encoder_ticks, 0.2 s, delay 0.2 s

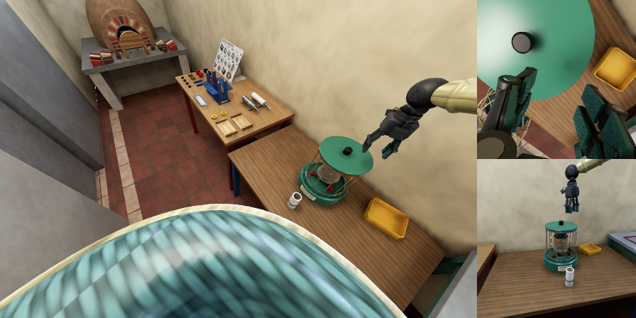R joints 121 24 49 93 -59 -68 39, 788 -90 1137, -5 -4 -100, 22 -98 3, 58. Torso joints 783. Base. Camera 106 49 1623, 46 40 -79, 66 -75 0
3423,2319,2603,3104,1372,1277,2488,58,783,0,0,2048

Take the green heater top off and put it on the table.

3325,2325,2742,3075,1273,1207,2559,58,782,0,0,2048
